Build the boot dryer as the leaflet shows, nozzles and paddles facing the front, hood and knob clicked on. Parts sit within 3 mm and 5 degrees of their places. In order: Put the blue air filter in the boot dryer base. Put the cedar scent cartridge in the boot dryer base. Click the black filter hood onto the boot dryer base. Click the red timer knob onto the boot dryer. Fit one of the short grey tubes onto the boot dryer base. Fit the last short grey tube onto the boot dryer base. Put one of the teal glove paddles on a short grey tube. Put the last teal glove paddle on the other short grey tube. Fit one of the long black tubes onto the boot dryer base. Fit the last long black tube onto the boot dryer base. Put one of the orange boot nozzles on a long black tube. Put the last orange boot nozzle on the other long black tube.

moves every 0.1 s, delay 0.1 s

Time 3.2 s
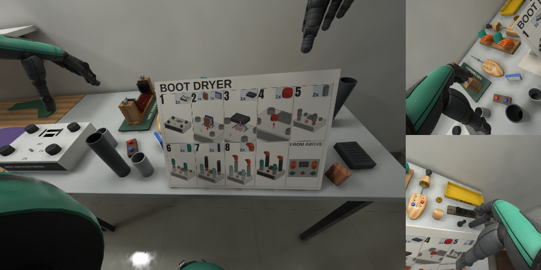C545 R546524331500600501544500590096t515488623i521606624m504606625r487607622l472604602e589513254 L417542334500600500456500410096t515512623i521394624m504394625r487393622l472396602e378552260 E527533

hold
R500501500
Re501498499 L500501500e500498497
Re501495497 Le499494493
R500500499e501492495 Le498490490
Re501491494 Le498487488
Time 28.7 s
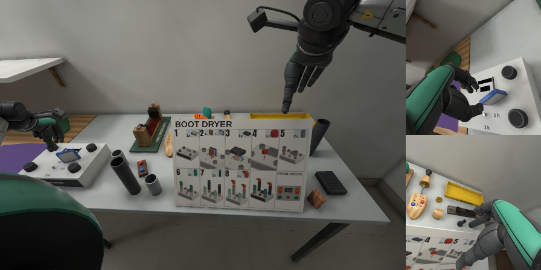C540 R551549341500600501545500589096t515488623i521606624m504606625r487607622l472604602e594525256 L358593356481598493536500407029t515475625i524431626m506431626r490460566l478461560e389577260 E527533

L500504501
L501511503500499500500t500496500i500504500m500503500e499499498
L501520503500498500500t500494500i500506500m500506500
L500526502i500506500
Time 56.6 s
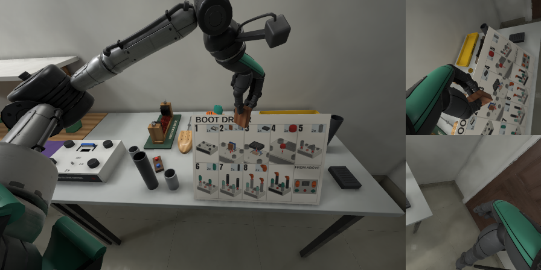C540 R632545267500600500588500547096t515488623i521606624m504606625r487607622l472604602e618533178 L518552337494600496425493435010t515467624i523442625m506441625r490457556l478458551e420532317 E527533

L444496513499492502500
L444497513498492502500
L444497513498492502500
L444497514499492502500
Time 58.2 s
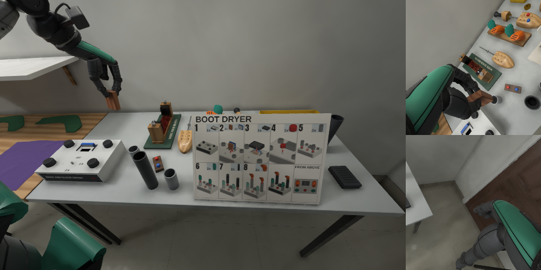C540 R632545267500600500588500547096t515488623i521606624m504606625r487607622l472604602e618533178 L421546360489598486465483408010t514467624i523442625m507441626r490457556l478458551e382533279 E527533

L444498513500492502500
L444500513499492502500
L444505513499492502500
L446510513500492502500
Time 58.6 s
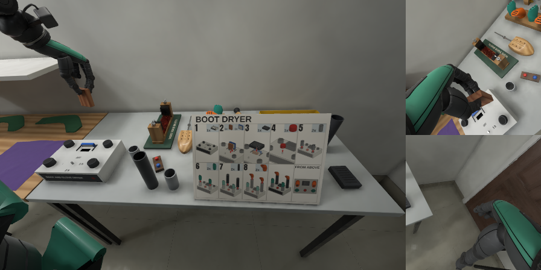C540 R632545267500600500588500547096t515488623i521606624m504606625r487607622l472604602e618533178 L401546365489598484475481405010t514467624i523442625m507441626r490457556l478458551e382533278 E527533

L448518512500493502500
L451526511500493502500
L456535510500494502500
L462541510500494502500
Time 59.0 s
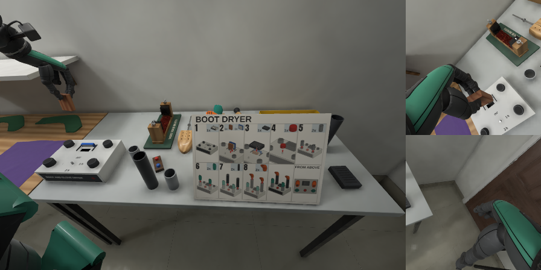C540 R632545267500600500588500547096t515488623i521606624m504606625r487607622l472604602e618533178 L380554370489598482485480403010t514467624i523442625m507441626r490457556l478458551e382533278 E527533

L469547508500495502500t502482493m499510495
L476551506500496502500
L482554505e499504497
L487556504501498500500e499507499
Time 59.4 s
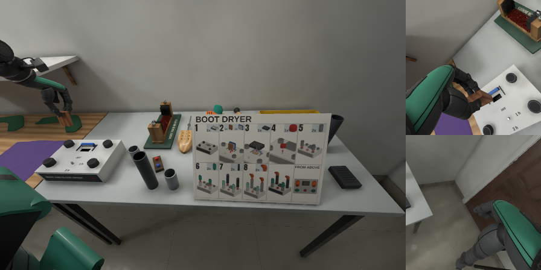C540 R632545267500600500588500547096t515488623i521606624m504606625r487607622l472604602e618533178 L366577373488597480492479403010t514467623i523442625m506441625r490457556l478458551e381534277 E527533

L491555503
L495552501
L497543500500500501500
L499529500
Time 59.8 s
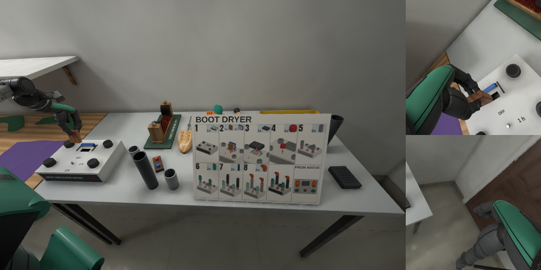C540 R632545267500600500588500547096t515488623i521606624m504606625r487607622l472604602e618533178 L364597374489597480493479402010t514467623i523442625m506441625r490457556l478458551e382536278 E527533

L500515500
L501505500
hold
hold
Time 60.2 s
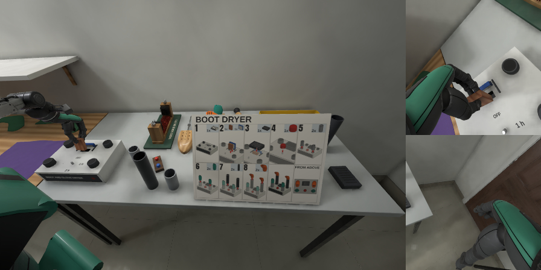C540 R632545267500600500588500547096t515488623i521606624m504606625r487607622l472604602e618533178 L364602374488597480493479402010t514467623i523442625m506441625r490457556l478458551e382536279 E527533

hold
Lt503481494
L500500500
L501500501501498501500
L502501502502497502500
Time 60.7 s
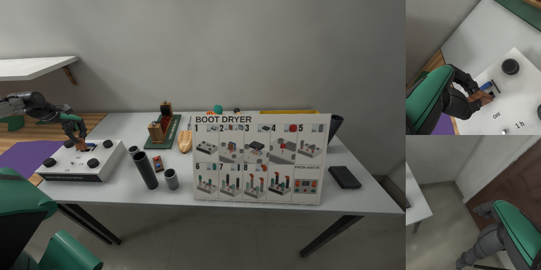C540 R632545267500600500588500547096t515488623i521606624m504606625r487607622l472604602e618533178 L364603374488597481494480402010t515467624i523442625m506441625r490457556l478458551e382536278 E527533

L503501503502497502500
L503502503501498502500
L502502502
L501503501
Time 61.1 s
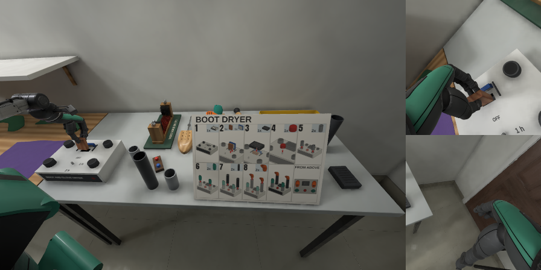C540 R632545267500600500588500547096t515488623i521606624m504606625r487607622l472604602e618533178 L365603375486597482498482402010t515467624i523442625m506441625r490457556l478458551e382536278 E527533

L501504500
L501504500
L501502500
L501500500502500499500
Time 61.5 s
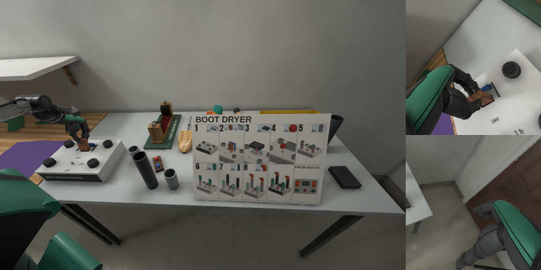C540 R632545267500600500588500547096t515488623i521606624m504606625r487607622l472604602e618533178 L365605375486597482498482402010t515467624i523442625m506441625r490457556l478458551e382536279 E527533

L499500497507499497500
L497500494511499494500
L495501492514499492500
L495502493513499492500
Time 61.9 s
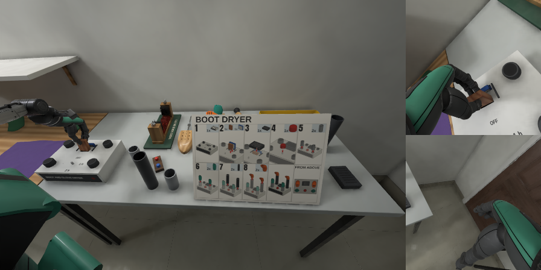C540 R632545267500600500588500547096t515488623i521606624m504606625r487607622l472604602e618533178 L365605374491599492498492400010t515467624i523442625m506441625r490457556l478458551e379535272 E527533

L496505495508500495500
L498506498
L499506500
hold
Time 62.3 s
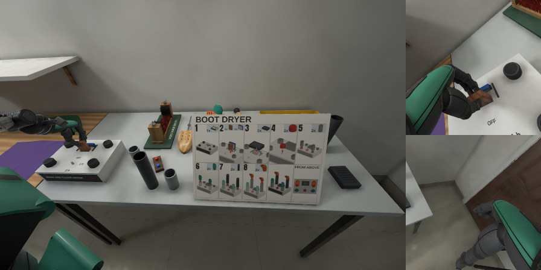C540 R632545267500600500588500547096t515488623i521606624m504606625r487607622l472604602e618533178 L363606373497600503498503400010t515467624i523442625m506441625r490457556l478458551e378536269 E527533

hold
L500503500
L500507500500500500500t504469486i497516493m499515492r500500501
L500511500t507457475i496523489m498522488
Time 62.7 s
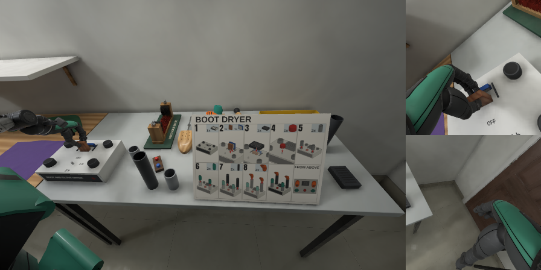C540 R632545267500600500588500547096t515488623i521606624m504606625r487607622l472604602e618533179 L363607373497600503498503400010t515467624i523442625m507442625r490457556l478458551e378536269 E527533

L499514499t507456474i496524488m498522487
L499515500t507456474i496525488m497523487r500499499
L499512500
hold
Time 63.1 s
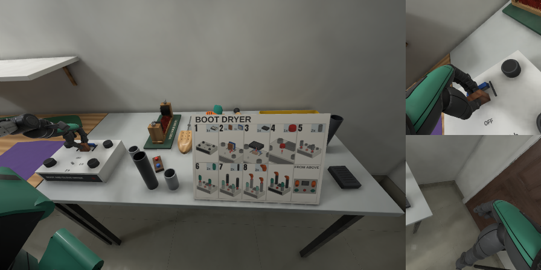C540 R632545267500600500588500547096t515488623i521606624m504606625r487607622l472604602e618533179 L363610373498600503498503400009t515465623i523442625m507442625r490457556l478458551e378536270 E527533

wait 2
L500503500t503476490i498513495m498513494
L500501500t500501500i500501500m500501500
Li500499500m500499500
Lt500501500i500498500m501499500
Lt500501500i500498500m500498500
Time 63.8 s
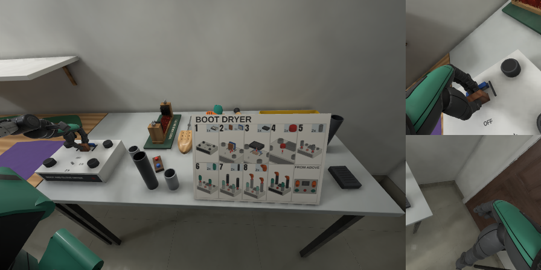C540 R632545267500600500588500547096t515488623i521606624m504606625r487607622l472604602e618533178 L364610373498600503498503400013t515468624i523441626m507440625r490457556l478458551e379536269 E527533

L500499500t500502500i500498500m500498500
L500494500t500507500i500493499m500493499r500502503l501502502
L499489499t500505500m499494499r500501503l500501503
L499483495499500499500i500495500m499496500r500502506l501502505
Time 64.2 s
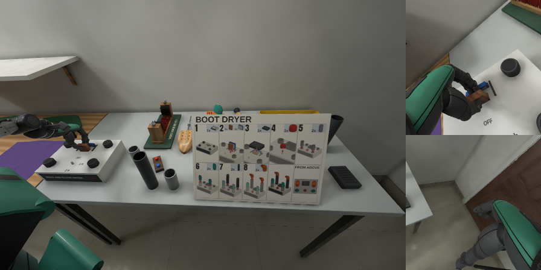C540 R632545267500600500588500547096t515488623i521606624m504606625r487607622l472604602e618533178 L363609373497600503498503400024t514473624i523434625m507434625r490458558l478459553e379536269 E527533

L499481491l500500504
L499487488498500498500t501500501l500501502
L499497488r500500502l500500502
L499506493r500500502
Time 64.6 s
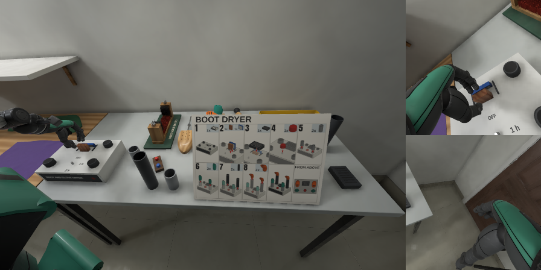C540 R632545267500600500588500547096t515488623i521606624m504606625r487607622l472604602e618533178 L363603369499600501498501400026t515474624i523433626m506433625r490459562l478460556e378534264 E527533

L499513497r500500502
L500518500r500500502l501500501
L501521500
L500524499i501499500m500498501l500500501
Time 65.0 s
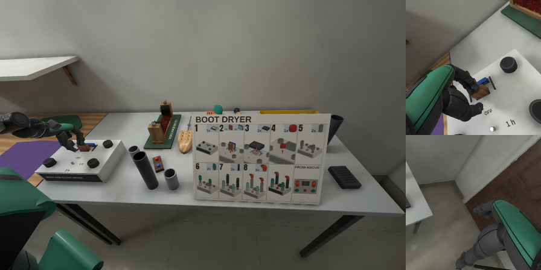C540 R632545267500600500588500547096t515488623i521606624m504606625r487607622l472604602e618533179 L363608368500600502498502400025t515474625i523434625m506434624r490459565l478460558e377535265 E527533

L499522500r500501501
L499516500l500501501
Li501496502m500496502
Li501495502
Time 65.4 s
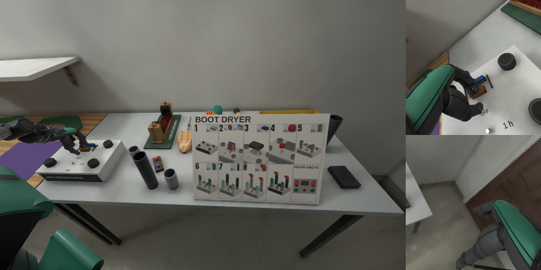C540 R632545267500600500588500547096t515488623i521606624m504606625r487607622l472604602e617533179 L362611369500600504498504400023t515474625i523436624m506435624r490460566l478461559e377536267 E527533

Li502494503m500495503
Li502493503m500494503
Rr500499500
Ri501500500m501500500r500480501l501492504 Li502492503m500494503
Ri502500500m502500500r501448487l503463506 Li502491502m500493502
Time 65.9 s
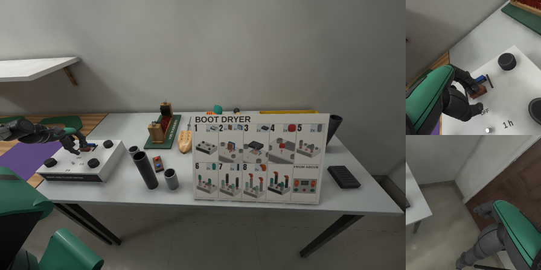C540 R632545267500600500588500547096t515488623i522605624m504606625r487594623l472599605e617533179 L362611369500600504498504400024t515474625i523436625m506434625r490460566l478461559e377536267 E527533

Ri502500500r502437457l507439486
Rr502458447l506446460 Li502490502m501493502
Rr502486460l505473455 Li502490502
Rr501499487l501496473 Li502490502
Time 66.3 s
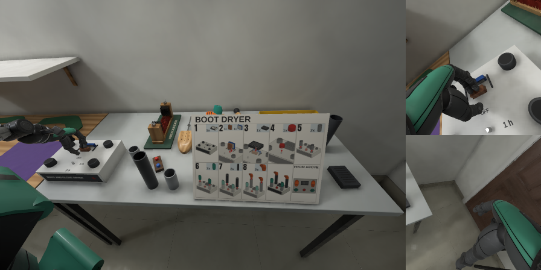C540 R632545267500600500588500547096t515488623i523606624m506606625r490540571l479538572e617533179 L362611369500600504498504400025t515474625i524435625m506433625r490460566l478461559e377536267 E527533

Rr500500498l500500491 Li502489502
R498500505t500502501i501494501m500497500r500500497l500500495 L501514500t500499500
R497502509500501500500t500508501i501489501m500492500 L501508500m500495503
R496506516500503500500t500511501m500488500 L501500500
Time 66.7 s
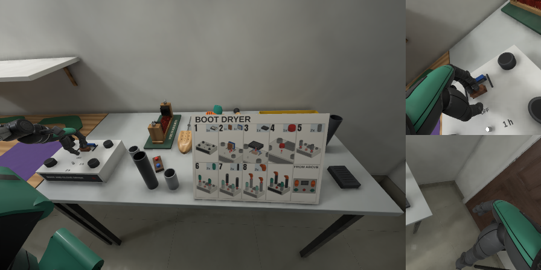C540 R632545268500600500589500546096t515491624i524599625m506603625r490540567l479539560e618533180 L362611369499600503498503400026t515473625i524433625m506432625r490460566l478461559e377536266 E527533

R495516527500505500500t500507501i500495500m500489500 L501494501i501491502
R496527535501507500500t500505500i500496500m500495500 L503488502i500496501
R496536539501508501500t500505501 L511478499499502500500i499506499m500502499e499497491
R496539540502509501500t500521501i499489501m500492500r500500498l500501498 L523471496500504500500i499509499m500504498e498496486
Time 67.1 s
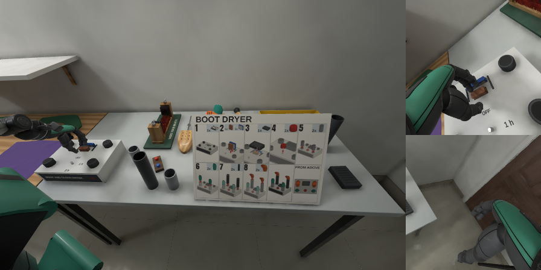C540 R630557282498600501593501537076t515501625i524592625m506593625r490540566l479539560e621534190 L366604367500600501496501400029t515473625i525428627m506429627r490460566l478461559e377534263 E527533

R495540541502509500500t500501500i500499500m500499500r499500500l500501500 L536472495500507499500m500505498e498495486
R495539541502509500500t500513499i499493500m500492499r500500499l500500499 L545477494500508499500i499504499e498495488
R495540541501509500500t500491499i500505499m501503500r500500501l500500501 L549481494499509500500
R495541541502509501500 L550481493499510500500
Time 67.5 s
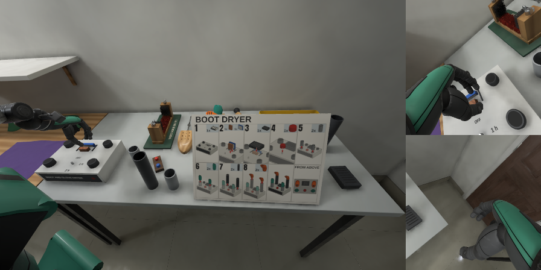C540 R629572298498600503597501526061t515511625i523586626m506587625r490540565l478539559e621539207 L382596365500600501486501401025t515473625i524434625m506433626r490460566l478461559e377533258 E527533

R495541541502508501500 L551481493500510500500
R495541540502508500500 L551481493500509499500
R495541540502508500500l501500500 L550482493500509499500
R496542539502509500500 L550482494499510499500
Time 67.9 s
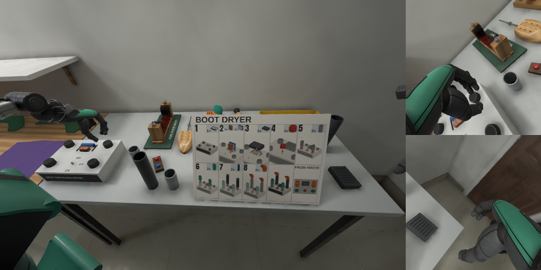C540 R627589315497600506599502514075t515502625i524592625m507592625r490540566l478539560e617545224 L402588362500600501473501404024t515473625i524434625m506433626r490460566l478461559e377530257 E527533

R496543538502508500500 L550481494499510500500
R496544536502508500500 L550481494500509500500e501503509
R496544532502507500500 L548483494500509499500
R498541526502506500500 L542484494500508499500
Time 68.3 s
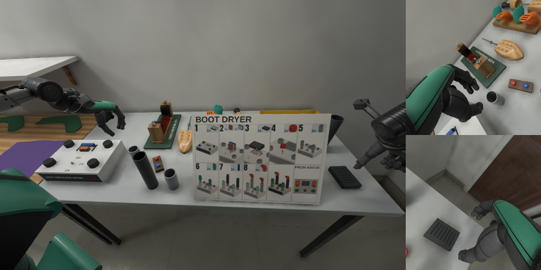C540 R625607330497600507600503503075t515502625i524592625m507592625r490540566l479539559e608552240 L423580359500600501460501408024t515473625i524434625m506433626r490460566l478461559e377530260 E527533

R499532517 L531488495500506499500
R500522508 L519493497500503500500
R500510502 L509496498500502500500
L503498499
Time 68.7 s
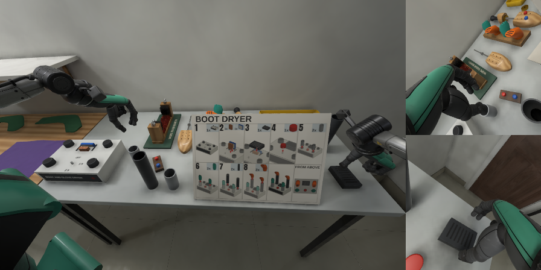C540 R624617334497600508600503500075t515502625i524592625m507592625r490540566l479539559e603556245 L432577358500600501455501411024t515473625i524434625m506433626r490460566l478461559e378531263 E527533

R500499500500501500500
hold
hold
R500505501
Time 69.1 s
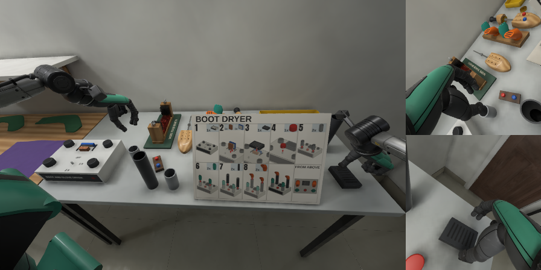C540 R624617335497600508600503499075t515502625i524592625m507592625r490540566l479539559e602556245 L432577358500600501455501411024t515473625i524434625m506433626r490460566l478461559e378531263 E527533

R499511502t500502500i500496500m500497500 L500500500
R498520503t500504500i500494500m500495500
R498526502501500500500i500494500
R499524501t500504500i500494500m500495500
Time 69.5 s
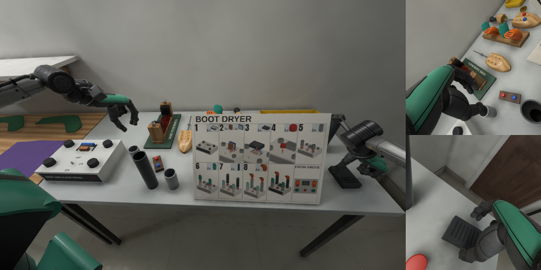C540 R624624336497600509600504499068t515505625i523586625m507588625r490540566l479539559e600559247 L432577358500600501455501411024t515473625i524434625m506433626r490460566l478461559e378531263 E527533

R500516500t500504500i500494500m500495500
R500507500i500494500m500495500
Rt500503500i500495500m500495500
Rt500504500i500495500m500495500
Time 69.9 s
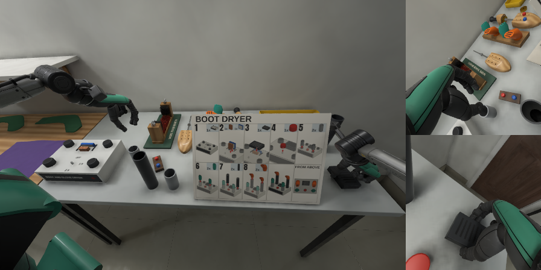C540 R624629336497600509600503499058t515508625i523580625m507582625r490540566l479539559e599560248 L432577358500600501455501411024t515473625i524434625m506433626r490460566l478461559e378531263 E527533

Ri500499500m500495500
Rt500499500i500501500m500495500
Rt500508500i500496500m500496499
Rt501526497i499487499m499489497r500500498l500500498
Rt503543489i498479496m499482494r500500497
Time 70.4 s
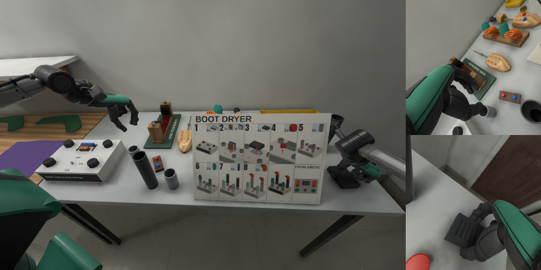C540 R624629336497600509600503499053t515510625i524578625m506578625r490540565l479539558e599560248 L432577358500600501455501411024t515473625i524434625m506433626r490460566l478461559e378531263 E527533

R500499500t504546487i498478495m499479493l501500497
R500494500t504547485i498475494m499476492r500500497
R500485500r500500497l501501498
R500470499l500500498
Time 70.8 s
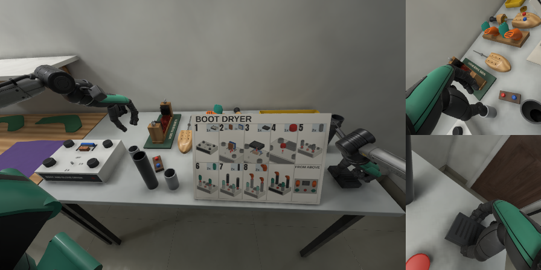C540 R624625336497600509600503499051t515511625i523578625m506578625r490540561l479540556e599559247 L432577358500600501455501411024t515473625i524434625m506433626r490460566l478461559e378531263 E527533

R499458499r500500497l500500498
R499449498500499500500
R498446497499498500500r500501497l500501498
R498445495499497500500
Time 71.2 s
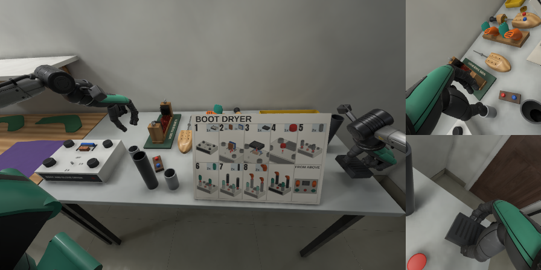C540 R623606335497600509600503501051t515511625i523578625m506578625r490540559l479540554e604552245 L432577358500600501455501411024t515473625i524434625m506433626r490460566l478461559e378531263 E527533

R497445493500495501500
R494446490500493501500r500501498l500501498
R492448485499491500500
R490455479499487500500
